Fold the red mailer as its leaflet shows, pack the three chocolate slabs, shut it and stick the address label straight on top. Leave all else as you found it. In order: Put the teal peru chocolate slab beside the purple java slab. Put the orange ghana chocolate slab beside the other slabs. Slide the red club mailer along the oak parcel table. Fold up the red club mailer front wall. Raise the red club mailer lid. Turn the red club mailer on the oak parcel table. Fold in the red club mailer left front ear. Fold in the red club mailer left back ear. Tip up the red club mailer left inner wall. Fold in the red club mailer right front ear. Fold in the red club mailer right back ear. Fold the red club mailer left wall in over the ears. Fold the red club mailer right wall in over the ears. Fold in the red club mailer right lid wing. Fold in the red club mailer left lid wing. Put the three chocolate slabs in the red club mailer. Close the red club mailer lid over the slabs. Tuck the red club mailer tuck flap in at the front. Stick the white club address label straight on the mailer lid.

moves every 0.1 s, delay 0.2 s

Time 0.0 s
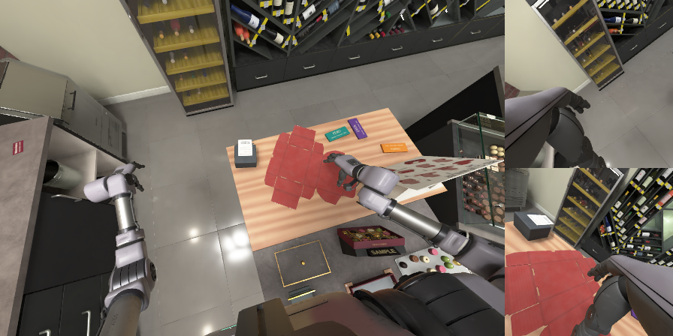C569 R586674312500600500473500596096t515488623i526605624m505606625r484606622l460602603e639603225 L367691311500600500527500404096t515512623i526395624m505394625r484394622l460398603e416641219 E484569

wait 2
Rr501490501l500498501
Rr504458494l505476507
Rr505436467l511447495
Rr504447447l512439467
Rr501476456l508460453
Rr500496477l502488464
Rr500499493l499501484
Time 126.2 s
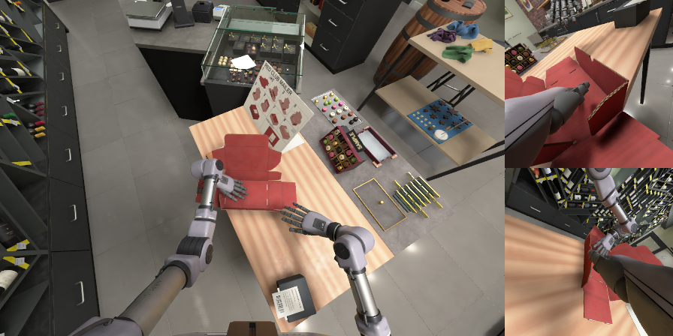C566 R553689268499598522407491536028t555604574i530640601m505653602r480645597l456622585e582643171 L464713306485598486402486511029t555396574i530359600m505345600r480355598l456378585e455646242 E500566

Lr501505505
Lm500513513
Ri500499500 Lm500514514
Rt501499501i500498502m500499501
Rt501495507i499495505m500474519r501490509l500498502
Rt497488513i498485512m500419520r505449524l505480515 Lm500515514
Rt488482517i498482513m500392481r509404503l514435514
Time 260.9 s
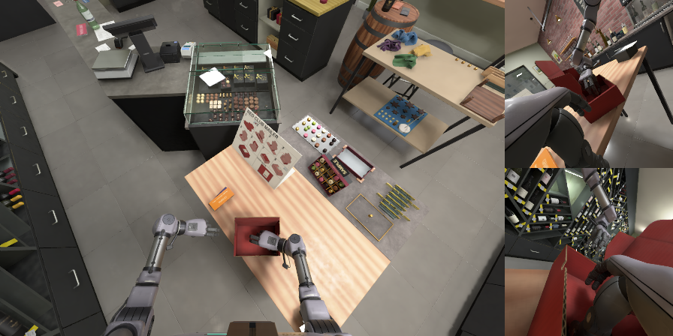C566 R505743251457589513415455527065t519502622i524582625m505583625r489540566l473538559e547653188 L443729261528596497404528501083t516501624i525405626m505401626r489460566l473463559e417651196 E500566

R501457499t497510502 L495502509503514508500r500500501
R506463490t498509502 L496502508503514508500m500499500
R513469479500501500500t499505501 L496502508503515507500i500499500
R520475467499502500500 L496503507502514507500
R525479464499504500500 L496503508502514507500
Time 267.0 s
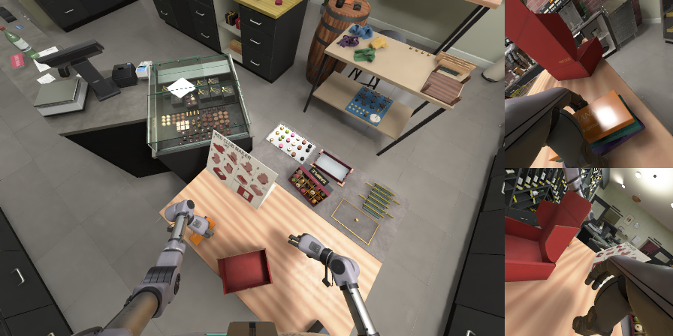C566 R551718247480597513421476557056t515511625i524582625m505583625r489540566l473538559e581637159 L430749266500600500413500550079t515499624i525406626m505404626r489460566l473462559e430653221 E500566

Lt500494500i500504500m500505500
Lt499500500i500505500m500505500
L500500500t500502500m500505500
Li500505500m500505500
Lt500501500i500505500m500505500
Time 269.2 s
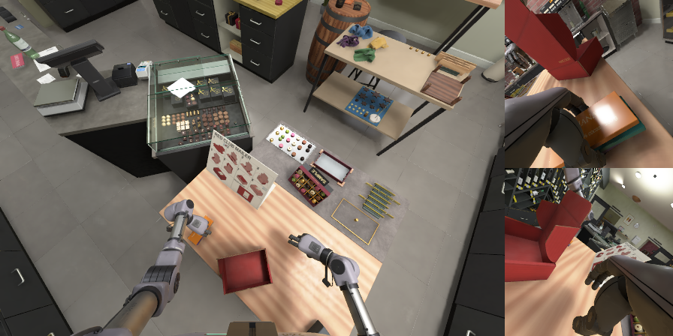C566 R551718247480597513421476557056t515511625i524582625m505583625r489540566l473538559e581637159 L429749266500600500413500550053t515493624i523425625m505425625r489460561l473462555e430652222 E500566

Lr500499497l500499498
hold
hold
L500494500r500499499l500499498
L500486500
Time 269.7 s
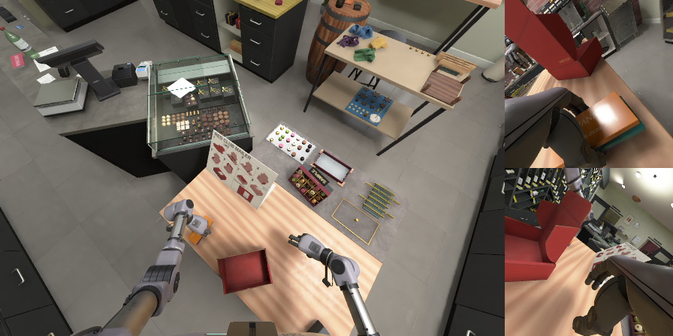C566 R551718247480597513421476557056t515511625i524582625m505583625r489540566l473538559e581637159 L429749266500600500413500550053t515493624i523425625m505425625r488459557l472461552e429652222 E500566

L500479499
L498474498500499500500
L491476491500495501500
L481482482500491502500
L474486473500488504500
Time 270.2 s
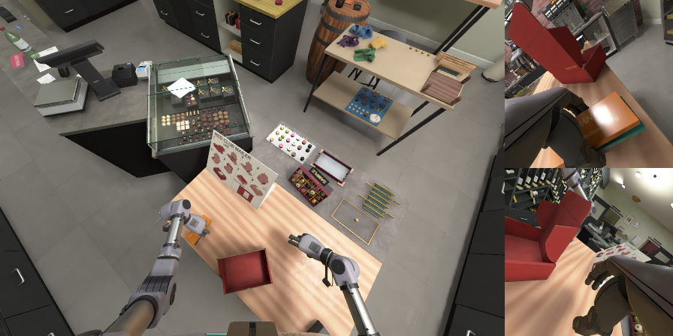C566 R551718247480597513421476557056t515511625i524582625m505583625r489540566l473538559e581637159 L429740265499600501413499549053t515493624i523425625m505425625r488458556l472460551e428653214 E500566

L469488468500485505500
L467489466500484505500
L466489467500484504500
L466488467501484505500
L467489467501484505500
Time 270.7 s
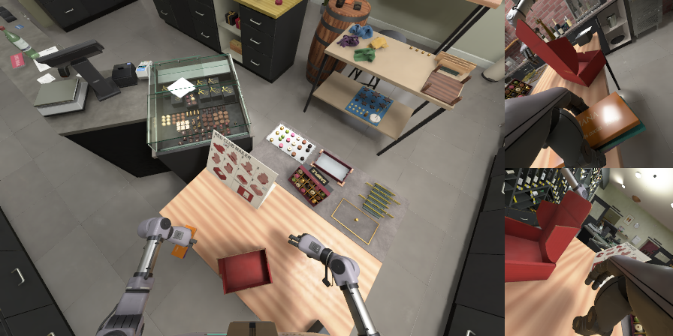C566 R551718247480597513421476557056t515511625i524582625m505583625r489540566l473538559e581637159 L413732250491600499404491525053t515493624i523425625m505425625r488458556l472460551e412648192 E500566

L467489466500484505500
L469489469500485504500
L481493482501491503500
L493498494
L501500500500500500500
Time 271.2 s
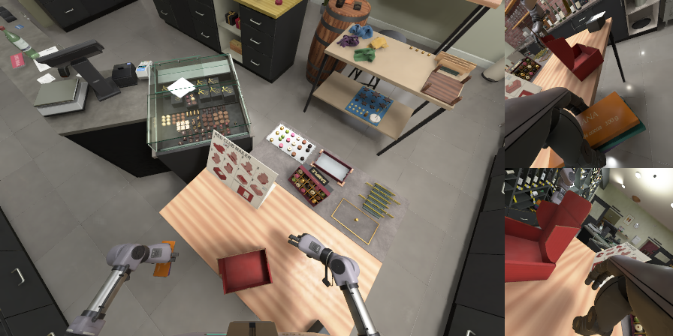C566 R551718247479597513421476557056t515511625i524582625m505583625r489540566l473538559e581637159 L396726233483598496402483497053t515493624i523425625m505425625r488458556l472460551e389629174 E500566

L500500500
hold
hold
Lt503476497r500499499
B499500501
B498495506
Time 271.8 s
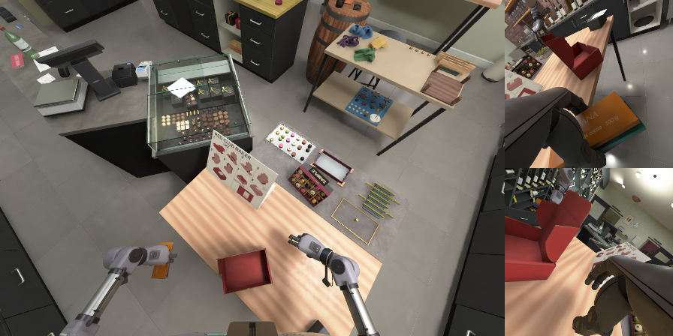C566 R551718247480597513421476557056t515511625i524582625m505583625r489540566l473538559e581637159 L395726232482598496402482496053t515493624i523425625m505425625r488458556l472460551e387627173 E500566

B496487517
B494478529
B492469541
B490461552
B488454561
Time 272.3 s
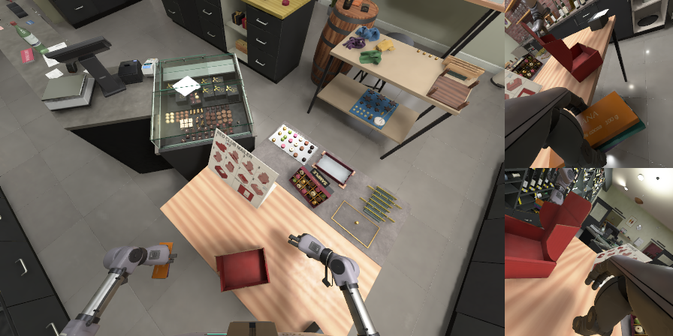C566 R551718247480597513421476557056t515511625i524582625m505583625r489540566l473538559e581637159 L395726232482598496402482496053t516493624i523425625m505425625r488457555l472460551e387627173 E500566

B487448568
B486444573
B486442577
B486442577
B487442576
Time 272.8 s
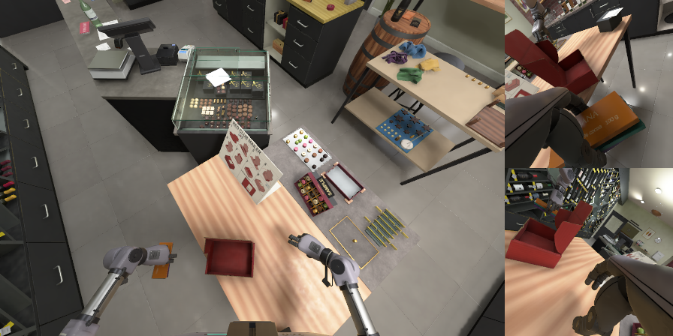C566 R551718247480597513421476557056t515511625i524582625m505583625r489540566l473538559e580637159 L395726232482598496402482496053t516493624i523425625m505425625r488457555l472460551e387626173 E500566

B487443574
Lt501477498 B488448568
B488454561
B490460553
B492468542
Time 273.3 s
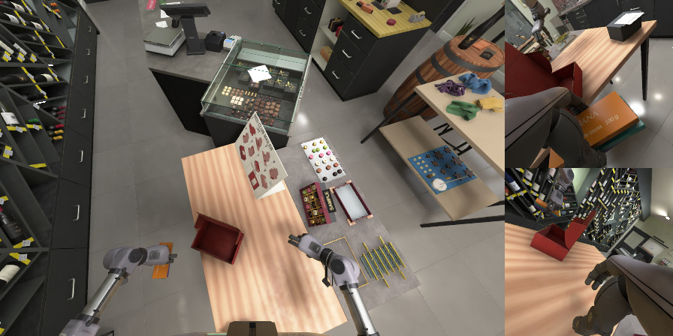C566 R551718247480597513421476557056t515511625i524582625m505583625r489540566l473538559e580637159 L395727232483598496402482496053t516493624i523425625m505425625r488457555l472460551e387626173 E500566

B494477531
B496487519
hold
hold
B500500500
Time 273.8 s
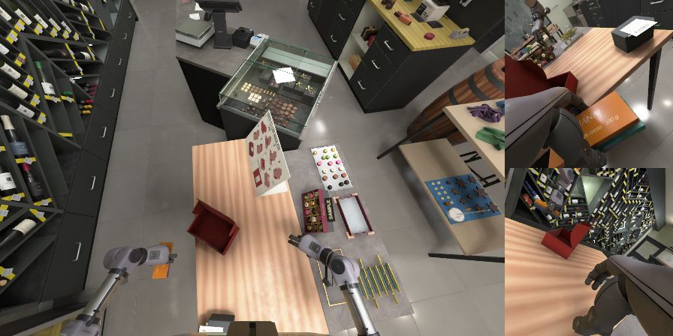C566 R551718247480597513421476557056t515511625i524582625m505583625r489540566l473538559e581637159 L395727232482598496402482496053t515493624i523425625m505425625r488457555l472460551e387626172 E500566

hold
hold
hold
hold
hold
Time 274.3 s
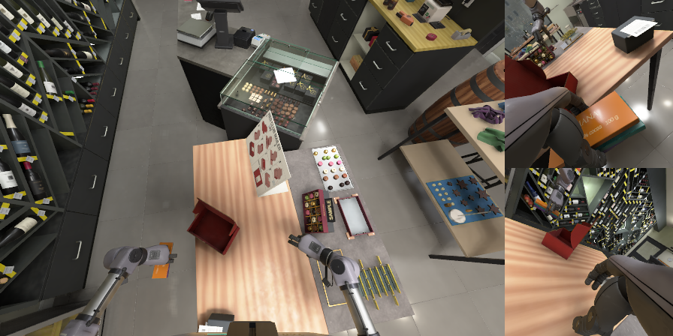C566 R551718247480597513421476557056t515511625i524582625m505583625r489540566l473538559e581637159 L395727232482598496402482496053t515493624i523425625m505425625r488457555l472460551e387627173 E500566

L503480499501492499500
L506461499502485498500
L506459499502482498500
L508471502502482497500
L509483501502482496500
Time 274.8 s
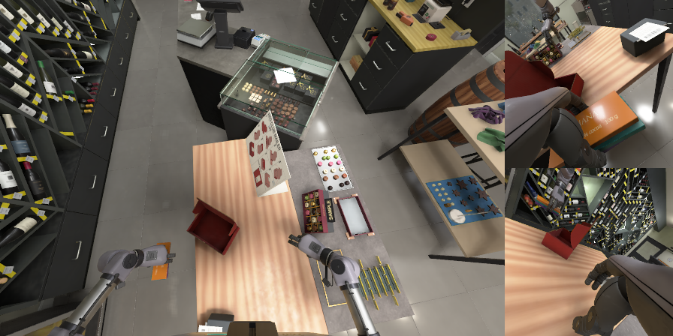C566 R551718247480597513421476557056t515511625i524582625m505583625r489540566l473538559e581637159 L396718232484599496403483485053t515493624i523425625m505425625r488457555l472460551e379616171 E500566

L507493500503482496500
L509502500503482497500
L511508500502482498500
L516514502502482498500t500477498m500510498
L520517505503482497500
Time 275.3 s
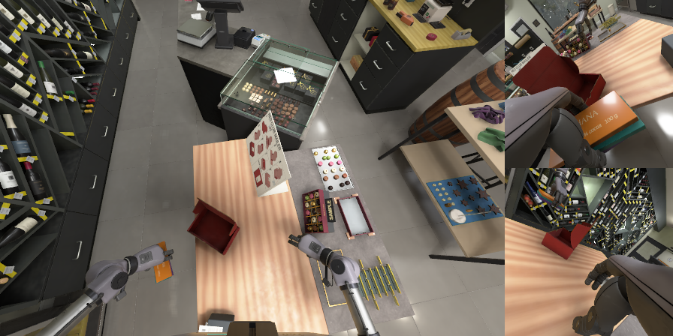C566 R551718247480597513421476557056t515511625i524582625m505583625r489540566l473538559e581637159 L401711232491599496412490453053t515493624i523425625m505425625r488457555l472460551e371602170 E500566

L528519509503482497500
L535518513502483498500
L542515518502484498500
L546511522502485498500
L549508524502486498500
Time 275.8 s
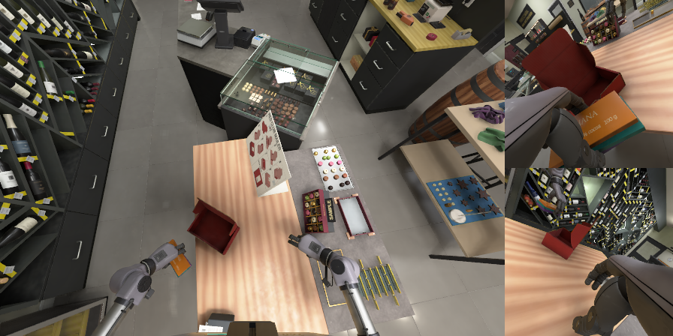C566 R551718247480597513421476557056t515511625i524582625m505583625r489540566l473538559e580637159 L414720236497600497433496426053t514493624i523425625m505424626r488457555l472460551e396623156 E500566

L545504522502488499500t503477498m500511497
L529501514
L510500505500498500500
hold
L499499500
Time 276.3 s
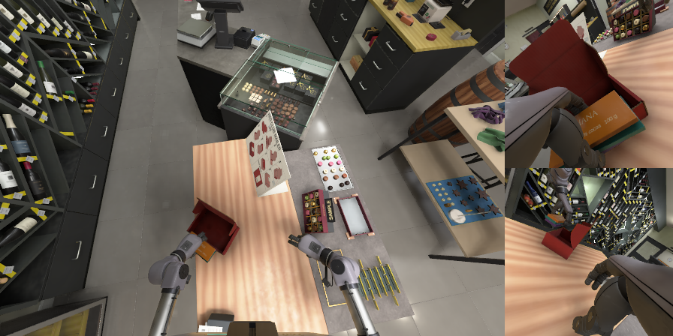C566 R551718247480597513421476557056t515511625i524582625m505583625r489540566l473538559e580637159 L437724247500600500451500413053t514493624i523425625m505425626r488457555l472460551e432639156 E500566

hold
hold
L507503513
L514506526
L518507533
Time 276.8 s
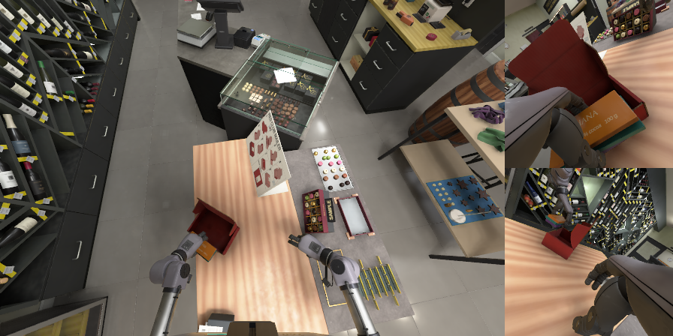C566 R551718247480597513421476557056t515511625i524582625m505583625r489540566l473538559e581637159 L437724247500600500451500413053t515493624i523425625m505425626r488457555l472460551e432639156 E500566

L517508531
L514511526
L511515520
L506521511
L503527505
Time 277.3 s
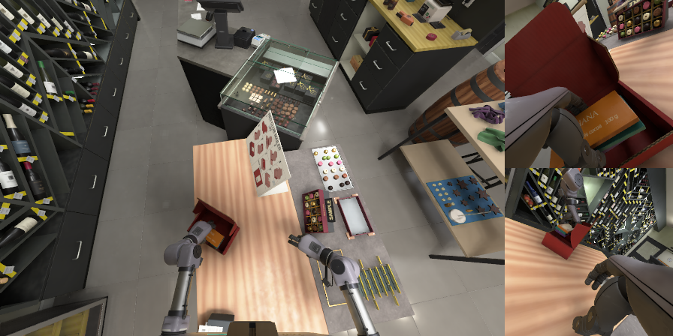C566 R551718247480597513421476557056t515511625i524582625m505583625r489540566l473538559e580637159 L445728262500600500451500413053t515493624i523425625m505425626r488457555l472460551e443648170 E500566

L501529502
L501528502
L501522501
L500516500
L499511500
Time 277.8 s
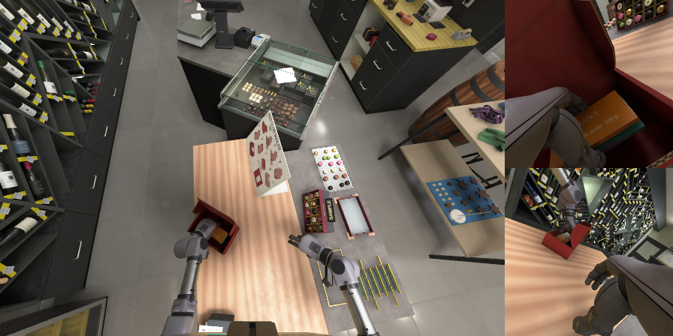C566 R551718247480597513421476557056t515511625i524582625m505583625r489540566l473538559e581637159 L447742266500600500451500413053t515493624i523425625m505425626r488457555l472460551e444651179 E500566

L500508500
L500505500
hold
hold
R503486517500501503500 Lt502483499i499509499m500508498
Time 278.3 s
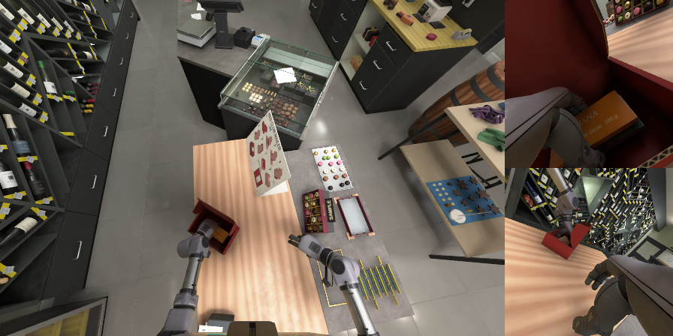C566 R551718247480597513421476557056t515511625i524582625m505583625r489540566l473538559e581637159 L447749266500600500451500413053t515493624i523425625m505425626r488457555l472460551e444652182 E500566

R506473534501502505500 Lt501494500i500503500m500503500
R508467542501502506500 Lt500501500i500499500m500499500
R506468539501502506500
R506468540501503506500 Li500499500m500499500
R506468540501503507500 Lt500501500i500499500m500499500
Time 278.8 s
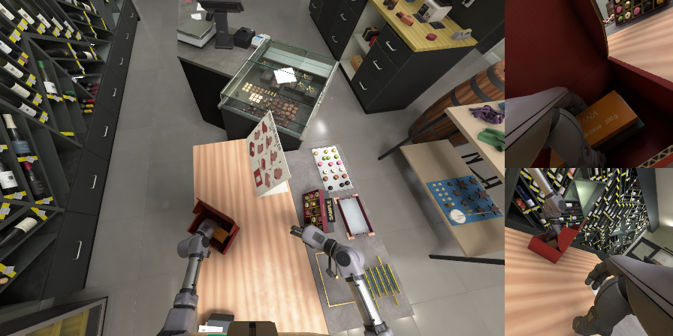C566 R552709258474596514424471559056t515511625i524582625m505583625r489540566l473538559e588638165 L447749266500600500451500413055t515494624i523424626m505424626r488457555l472460551e444652182 E500566

R507468540501502507500 Lt500503500i500497500m500497500
R507468539502502506500 Lt500506500i501491500m500491500r500501503l500501502
R507468540502503506500 Lt500507500i501487500m500483499r500501505l500501504
R507468540501503506500 L500498500t500506500i501488500m500480499r500501505l500501504
R507468540501503506500 L500487500t500502500m500484498r500501505l500501505
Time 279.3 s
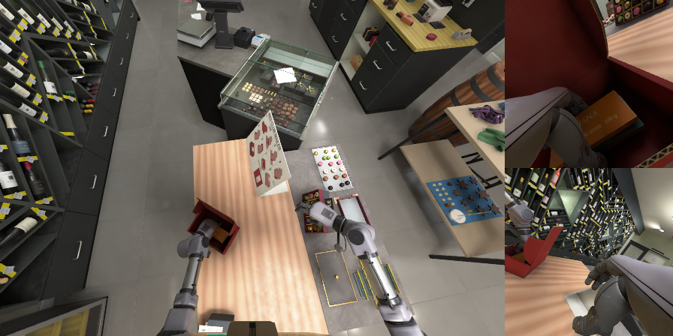C566 R555691280464592517431461561056t515511625i524582625m505583625r489540566l473538559e599638180 L447749266500600500451500413062t515498624i523420626m505421626r488457556l472460551e444652182 E500566

R506468540501503507500 L500474499t500499500m500497500r500501505l500501504
R506468540502502507500 L498464496t500497500i500499500m500504500r500501505l500501504
R507469540502502506500 L496461492t500497500m500506501
R506469539501503506500 L489465481t500497500
R506467540501503506500 L482470469l500500501
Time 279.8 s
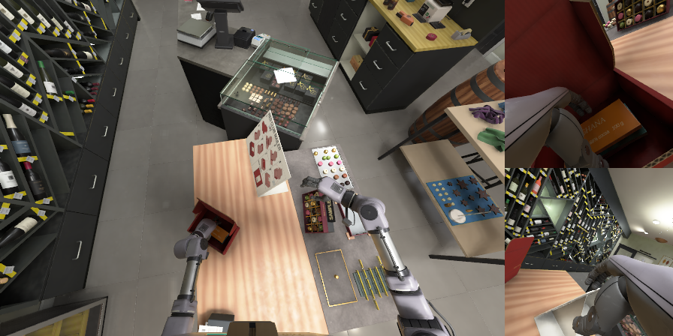C566 R559673302454586521439452563056t515511625i524582625m505583625r489540566l473538559e605638198 L446739265500600500451500413081t515502624i525408626m505404625r489459564l473462558e444650176 E500566

R506469539501503506500 L482475462500503499500m500501500
R506470538501503506500 L484473460501506498500
R503482522 L488465469501510497500
R501494507 L490457480501515497500
R500500501501500500500 L487451495502517497500
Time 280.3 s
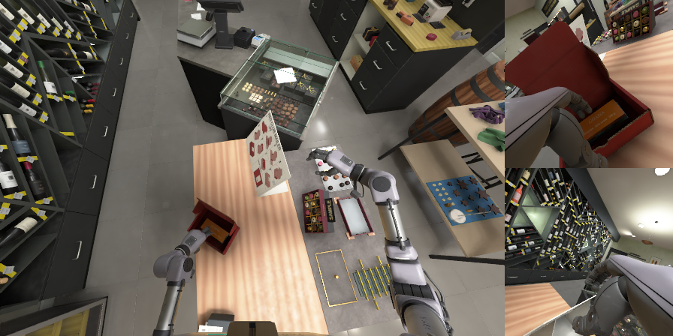C566 R562656324446580525448445565056t515511625i524582625m505583625r489540566l473538559e604638217 L439722249501600501447501415076t515499624i525408626m505407625r489460566l473462559e433640157 E500566

L483452510502517496500
L480454522501516496500
L480458528501515496500
L481463534501513497500
L482464539501513497500
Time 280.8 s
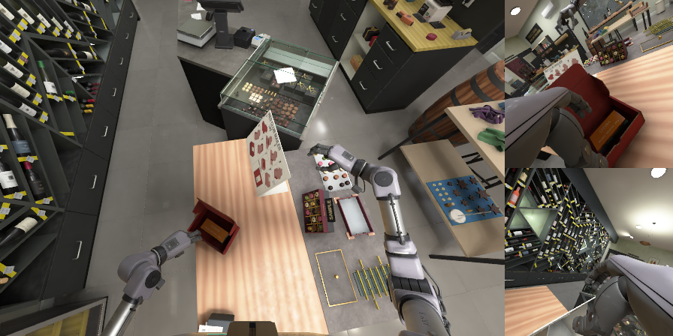C566 R562654325445579525449444565056t515511625i524582625m505583625r489540566l473538559e604638219 L431697249507600503426507434076t515499624i525408626m505407625r489460566l473462559e395624158 E500566

L484467542501512497500
L486469545501511498500
L489472546501511498500
L493474546501511497500
L497475548502511497500
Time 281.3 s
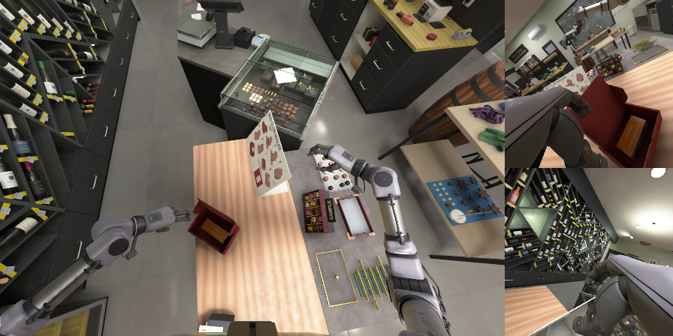C566 R562654325445579526449444565056t515511625i524582625m505583625r489540566l473538559e604638218 L422678270512599502413511453076t515499624i525408626m505407625r489460566l473462559e366605189 E500566

L501476550502511498500
L505478551501510498500
L509479552501510498500
L514481551501510498500
L518483548501510499500
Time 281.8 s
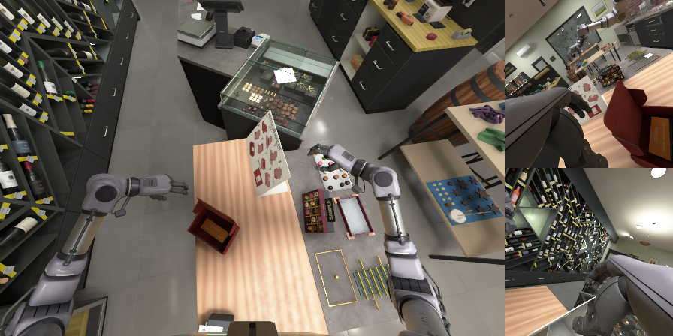C566 R562655325445580526449444565056t515511625i524582625m505583625r489540566l473538559e604638218 L421665296517598502406517472076t515499624i525408626m505408625r489460566l473462559e380628211 E500566

L524485548501509499500
L529487547501509499500
L533490543501509499500
L535491540501508499500
L539493537501508499500
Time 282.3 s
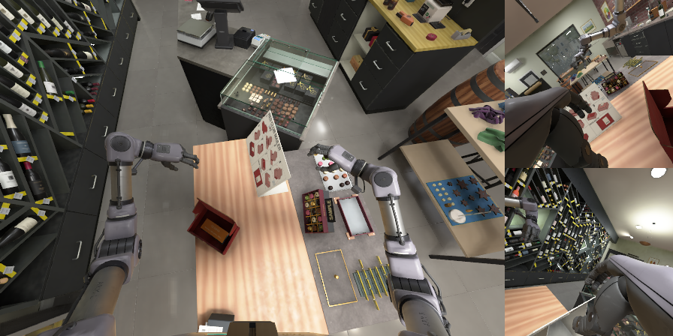C566 R562654325445580526449444565056t515511625i524582625m505583625r489540566l473538559e604638218 L432656322522598500403521490076t515499624i525408626m505408625r489460566l473462560e407636246 E500566

L541495535501507499500
L543496534501507499500
L541497530502506500500
L526498518502504500500
L509500506
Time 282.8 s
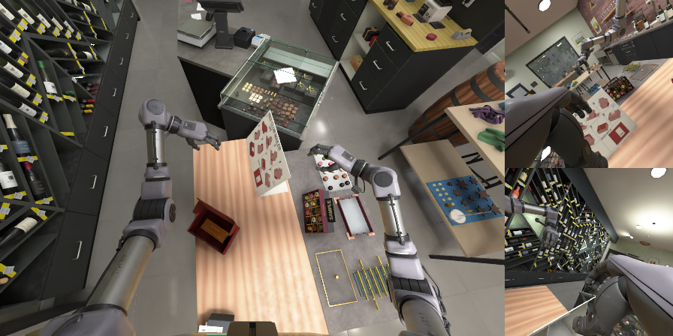C566 R562654325445580526449444565056t515511625i524582625m505583625r489540566l473538559e604638218 L454653342524597498403524505076t515499624i525408626m505408625r489460566l473462560e431624270 E500566

hold
hold
hold
B495499507
B486498518
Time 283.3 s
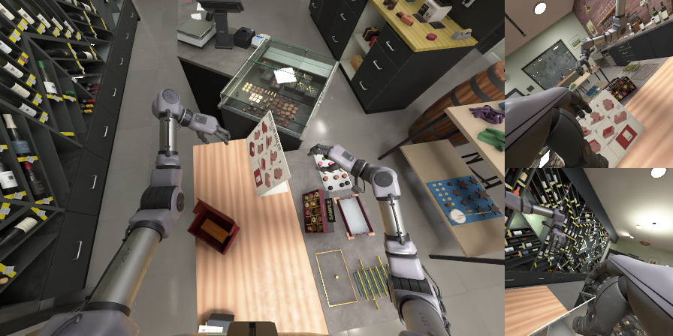C566 R562654325445580525449444565056t515511625i524582625m505583625r489540566l473538559e604638218 L461652347524597498403524509076t515499624i525408626m505408625r489460566l473462560e437619275 E500566

L499501498 B475497532
B465495543
B457493554
B451491563
B446490569
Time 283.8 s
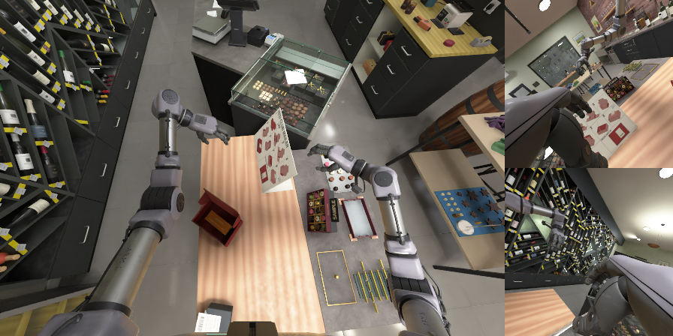C566 R562654326445580525449444565056t515511625i524582625m505583625r489540566l473538559e604638218 L460652347524597499403524509076t515499624i525408626m505408625r489460566l473462560e437619275 E500566

B443489573
B441489575
B442489575
B443489573
B447490568
